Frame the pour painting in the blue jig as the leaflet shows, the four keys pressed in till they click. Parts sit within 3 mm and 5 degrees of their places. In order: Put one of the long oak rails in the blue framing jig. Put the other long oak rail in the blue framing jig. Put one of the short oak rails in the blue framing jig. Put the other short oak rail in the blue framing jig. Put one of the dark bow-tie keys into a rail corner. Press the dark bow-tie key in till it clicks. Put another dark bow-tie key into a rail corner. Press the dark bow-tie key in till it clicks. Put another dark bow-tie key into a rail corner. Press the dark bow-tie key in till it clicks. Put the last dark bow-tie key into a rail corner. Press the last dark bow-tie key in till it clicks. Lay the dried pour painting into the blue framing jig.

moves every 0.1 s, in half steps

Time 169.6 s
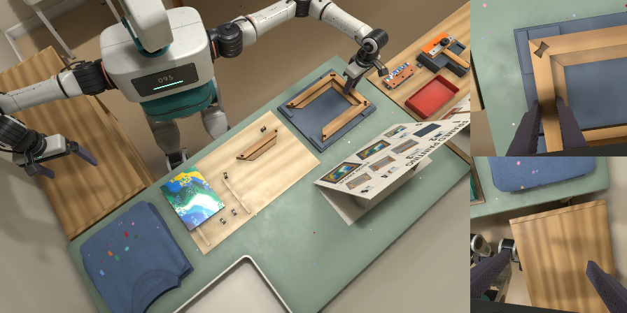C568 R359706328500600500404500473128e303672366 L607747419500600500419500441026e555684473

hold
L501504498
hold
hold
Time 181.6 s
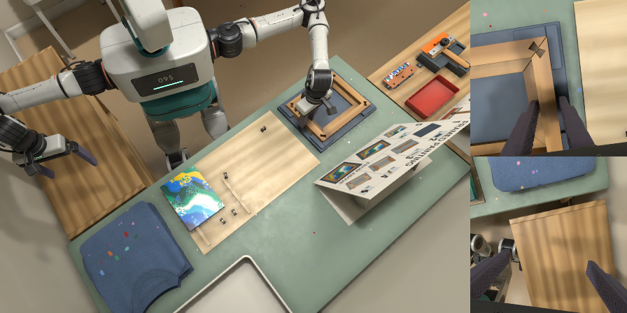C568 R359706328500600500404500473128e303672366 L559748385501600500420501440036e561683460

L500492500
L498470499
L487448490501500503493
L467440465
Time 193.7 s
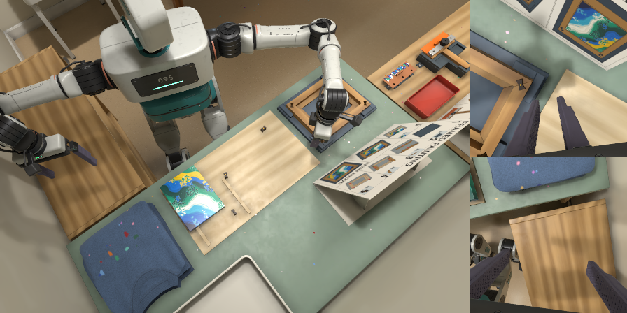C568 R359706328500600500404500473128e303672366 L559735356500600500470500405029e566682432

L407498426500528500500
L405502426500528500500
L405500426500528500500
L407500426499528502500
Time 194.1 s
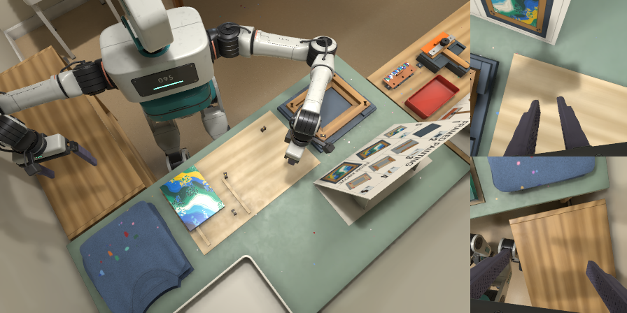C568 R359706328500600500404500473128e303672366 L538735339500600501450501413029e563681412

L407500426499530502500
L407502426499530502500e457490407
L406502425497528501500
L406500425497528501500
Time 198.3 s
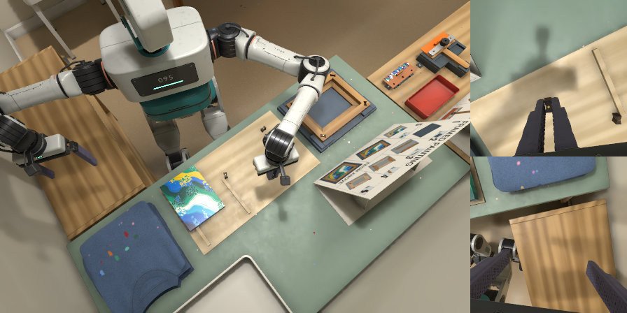C568 R359706328500600500404500473128e303672366 L523732327499600499405499469012e554679391

L596502577503514499500
L596500577503514499500
L596500577503514499500
L596502577501512498500
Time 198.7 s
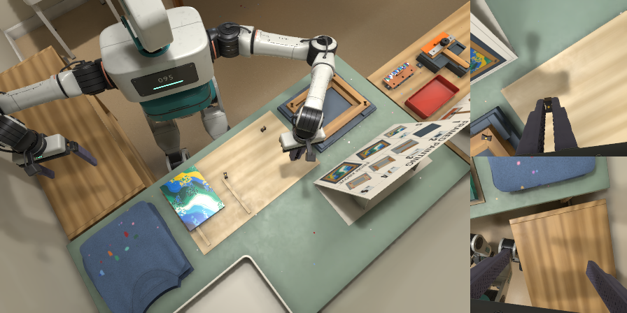C568 R359706328500600500404500473128e303672366 L544732344500600500402500479012e563681412

L596502577501512498500
L596500577502514501500
L596498577502514501500
L598500578501512498500
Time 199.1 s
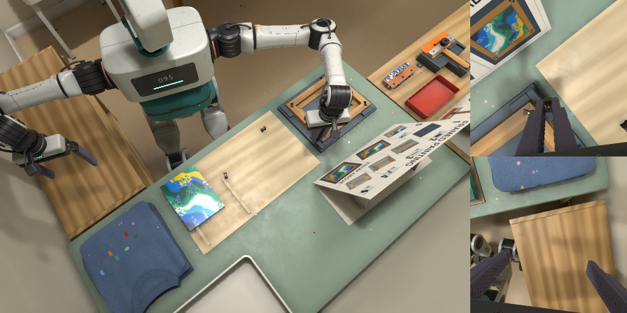C568 R359706328500600500404500473128e303672366 L566732361499600500401499489012e566682432

L599500576501512498500
L597500575500514500500
L594500575501514498500
L596500577501512498500
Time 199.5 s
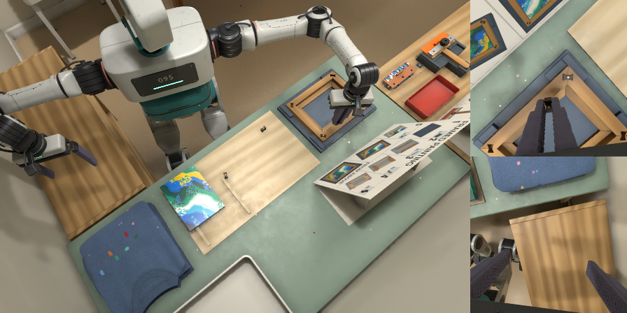C568 R359706328500600500404500473128e303672366 L587732378499600500400499499012e565682446

L596500577501512498500
L597500575501514498500
L595500574501514498500
L587500568501512498500
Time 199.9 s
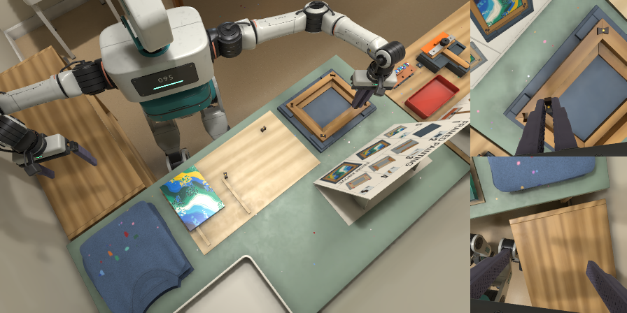C568 R359706328500600500404500473128e303672366 L608732394499600500400499509012e564682452

L578500560501510498500
L560500547501508498500
L542500531501508498500
L522500514
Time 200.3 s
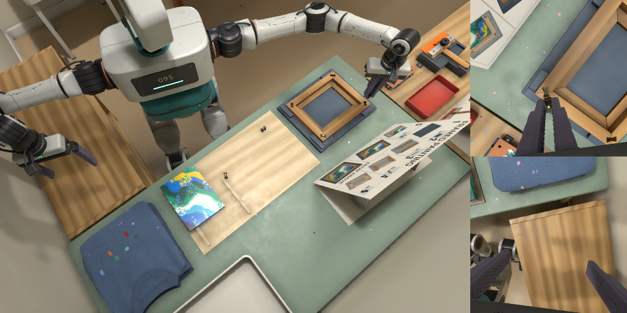C568 R359706328500600500404500473128e303672366 L619732404499600500401499515012e564682451

hold
L500500500
hold
L501502498
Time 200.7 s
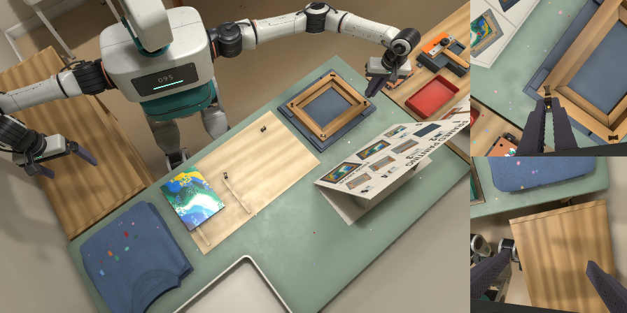C568 R359706328500600500404500473128e303672366 L620732404500600501401500515012e564682451

L500514493
L497528486
L498530485
L500528488500502500500
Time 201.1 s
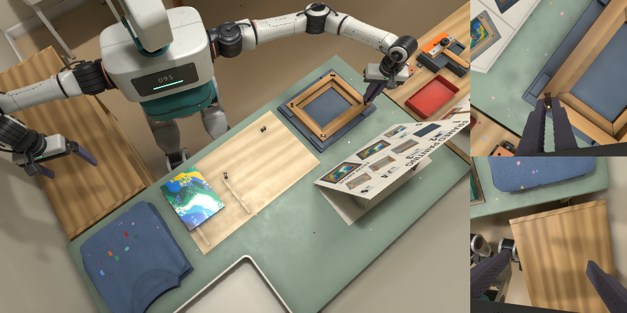C568 R359706328500600500404500473128e303672366 L619738401500600501401500515012e564682450

L499522494
L499516497
L500510500
L500506500500498500500
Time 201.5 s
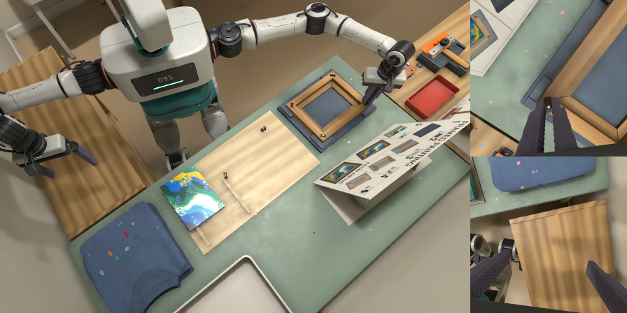C568 R359706328500600500404500473128e303672366 L619741401500600501401499516012e564682450

L500506500500494500500
L500504500500494500500
L500502500500504500500
L500502500500512500500
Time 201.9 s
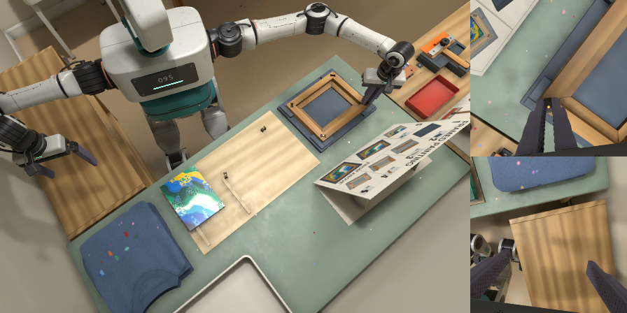C568 R359706328500600500404500473128e303672366 L619742401500600501401500516012e564682450

L500502500500502500500
L500502500500490500500
L500500500500494500500
L500500500500504500500
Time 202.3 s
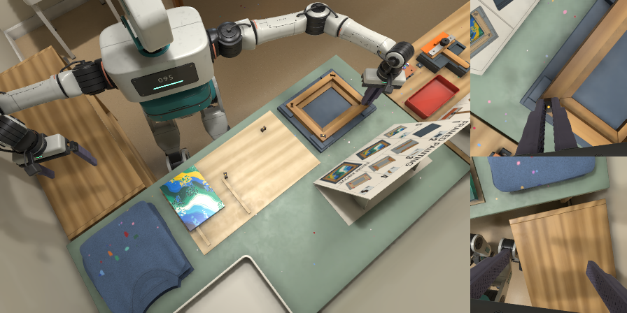C568 R359706328500600500404500473128e303672366 L619742401500600501401500514012e564682450

hold
hold
L500504500
L500508500500500500510
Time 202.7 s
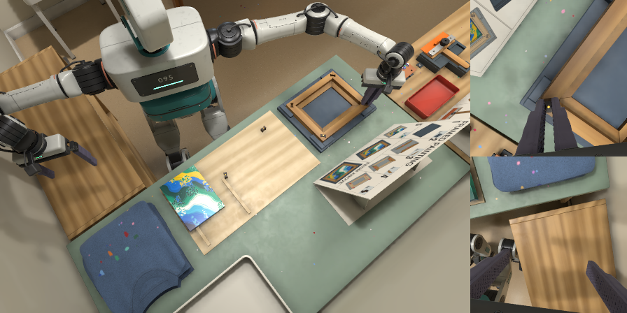C568 R359706328500600500404500473128e303672366 L619743401500600501401500515012e564683450

L500508500500500500506
hold
hold
hold
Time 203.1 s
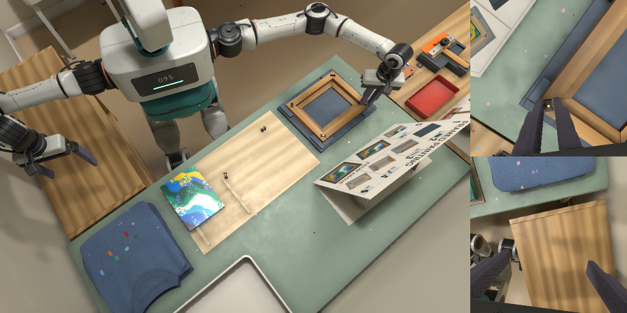C568 R359706328500600500404500473128e303672366 L619744401500600501401500515018e564683450

hold
L500498500
L500490500
L500484500500500500482
L500488500
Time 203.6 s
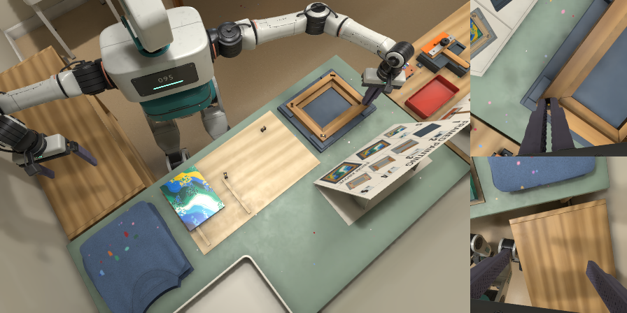C568 R359706328500600500404500473128e303672366 L619742401500600501401500515000e564682450

L500496500498500499500
L500506500
L499516502
L500520500
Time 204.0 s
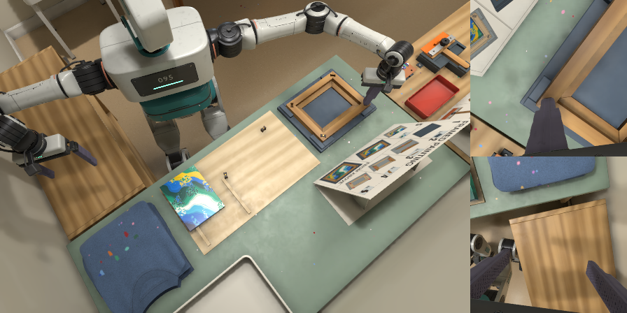C568 R359706328500600500404500473128e303672366 L619743401500600500401500515000e564682451

L500518500
L500522500
L500528500
hold
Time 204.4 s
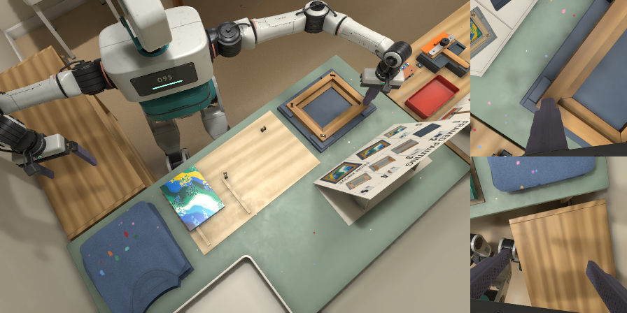C568 R359706329500600500404500473128e303672366 L619743401501600499401501515000e564682452

hold
hold
L500500500
L493476496501500503529
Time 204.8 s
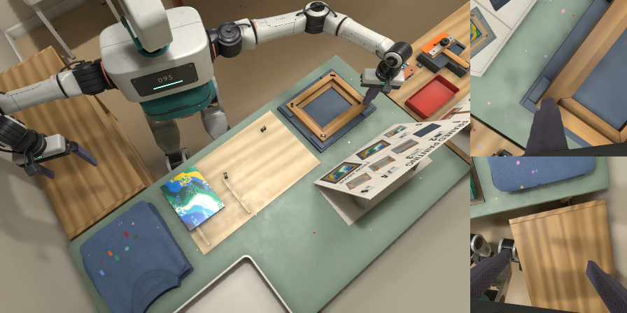C568 R359706328500600500404500473128e303672366 L619742401500600500401500515000e564682451

L461454480499498502500
L423448464500494500500
L401470455500492500500
L393492449502492501500
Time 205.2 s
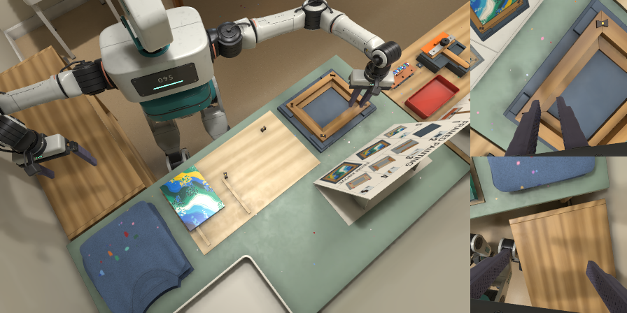C568 R359706328500600500404500473128e303672366 L602734393501600500401501511029e563681455

L388500449501492503500
L386500448499492502500
L386500448499490502500
L386500448501490503500
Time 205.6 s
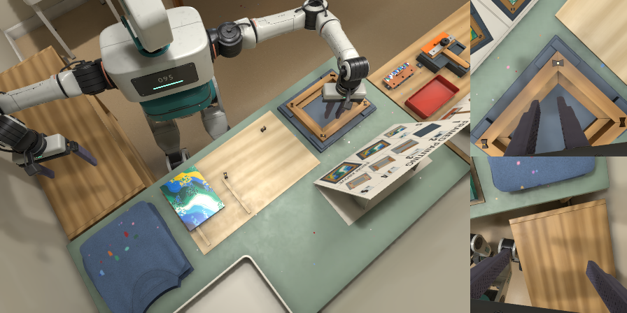C568 R359706328500600500404500473128e303672366 L578734381501600500400501504029e563681455

L385500447501492503500
L386500445499492502500
L387500446499492502500
Re500502500 L386502448501492503500e510504431
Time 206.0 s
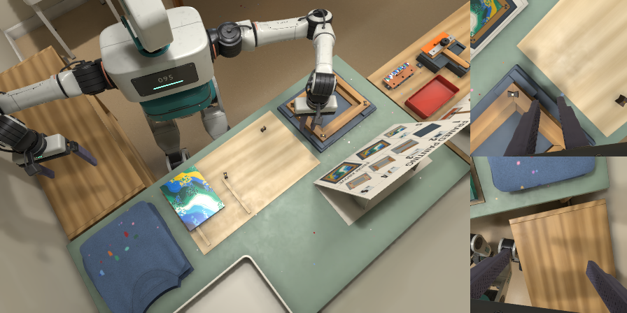C568 R359706328500600500404500473128e303672366 L553734370501600500400501498029e565683444

L386500448501492503500e508502420
L389498447499492502500e503502412
L389502447499492502500e496504405
L389502447499492502500e488502398
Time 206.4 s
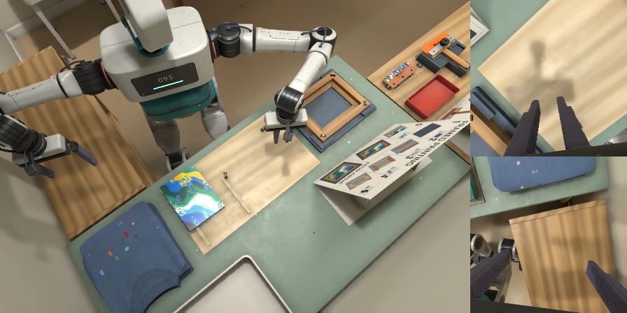C568 R359706328500600500404500473128e303672366 L528734358501600500400501492029e566684424

L388500449499490502500
L388500449499490502500
L389500447499492502500
L389500447499492502500
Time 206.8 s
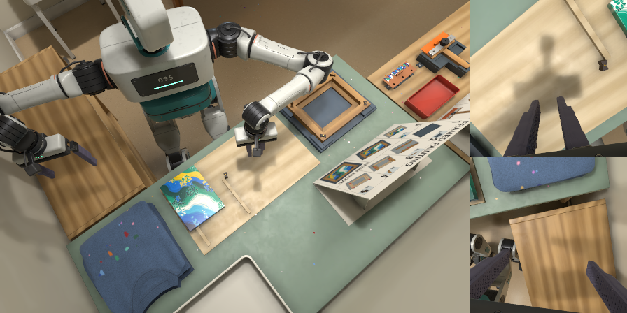C568 R359706328500600500404500473128e303672366 L504734347500600500401500485029e559684400

L389500447499492502500
L393502449499492502500
L406512458499494502500e438496426
L427522466497494501500
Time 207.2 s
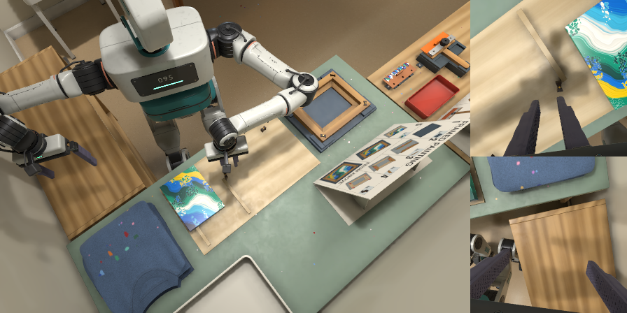C568 R359706328500600500404500473128e303672366 L482736337500600501402500480029e544684379

L459530479
L484534492
L498522499
L500508500
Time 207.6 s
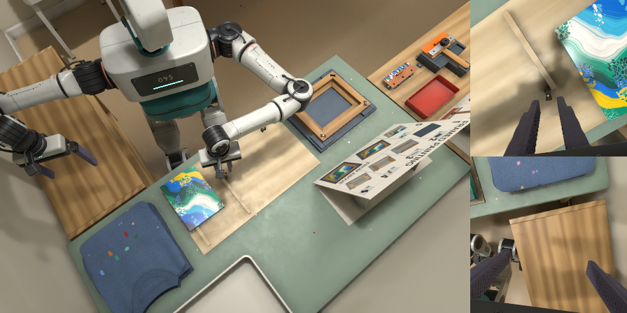C568 R359706328500600500404500473128e303672366 L478741335500600500402500479029e541686375

hold
hold
L501516494500498500500
L503532488
L502536489500498500500
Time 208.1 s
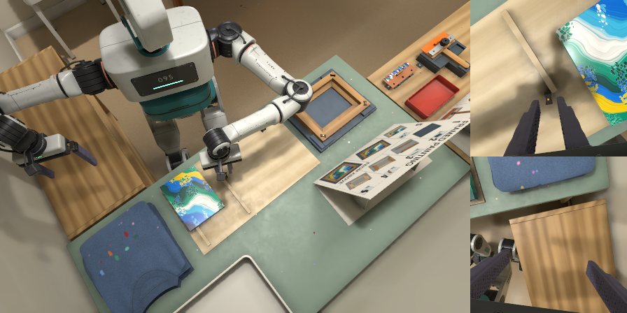C568 R359706328500600500404500473128e303672366 L479745334500600500402500478029e540688375

L500528496
L500518500
L500510500
L500504500
